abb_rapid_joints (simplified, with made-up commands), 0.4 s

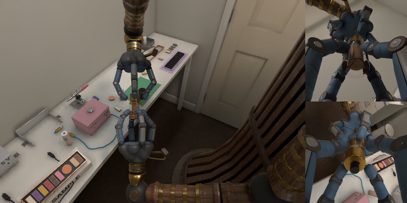R joints -42 101 134 116 105 101 93, 511 -6 1048, -15 80 -57, 98 19 1, 54, tips 0 -36 179, 37 0 179, 0 37 179, -37 0 179. L joints -35 -9 33 81 131 -90 -40, 499 48 1007, 15 -81 57, -88 -37 -28, 38, tips 0 28 178, 29 0 178, -1 -29 178, -28 0 178. Torso joints 471. Base. Camera 395 495 1548, 6 -69 -72, -99 -12 3
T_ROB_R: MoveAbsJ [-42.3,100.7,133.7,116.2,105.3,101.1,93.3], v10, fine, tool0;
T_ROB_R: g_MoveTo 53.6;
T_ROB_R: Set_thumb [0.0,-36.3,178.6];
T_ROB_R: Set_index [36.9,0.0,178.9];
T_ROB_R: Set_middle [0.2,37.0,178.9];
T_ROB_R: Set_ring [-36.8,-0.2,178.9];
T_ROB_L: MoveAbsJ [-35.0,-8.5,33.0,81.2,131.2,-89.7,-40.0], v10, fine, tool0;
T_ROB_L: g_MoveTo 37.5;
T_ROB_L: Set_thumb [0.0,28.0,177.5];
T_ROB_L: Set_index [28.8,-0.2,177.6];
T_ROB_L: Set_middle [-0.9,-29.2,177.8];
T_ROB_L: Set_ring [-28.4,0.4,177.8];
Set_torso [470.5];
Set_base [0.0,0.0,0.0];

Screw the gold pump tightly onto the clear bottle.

T_ROB_R: MoveAbsJ [-44.4,98.2,130.9,115.9,107.1,104.9,57.4], v30, fine, tool0;
T_ROB_R: g_MoveTo 54.0;
T_ROB_R: Set_thumb [0.0,-35.6,178.6];
T_ROB_R: Set_index [37.3,-0.4,179.2];
T_ROB_R: Set_middle [0.1,37.2,179.5];
T_ROB_R: Set_ring [-36.9,-0.2,178.8];
T_ROB_L: MoveAbsJ [-37.1,-8.6,34.7,81.2,132.0,-89.8,3.3], v30, fine, tool0;
T_ROB_L: g_MoveTo 22.8;
T_ROB_L: Set_thumb [0.0,0.9,161.4];
T_ROB_L: Set_index [-12.2,1.3,150.6];
T_ROB_L: Set_middle [0.4,10.8,151.7];
T_ROB_L: Set_ring [9.7,-0.1,151.8];
Set_torso [469.2];
Set_base [0.0,0.2,0.0];
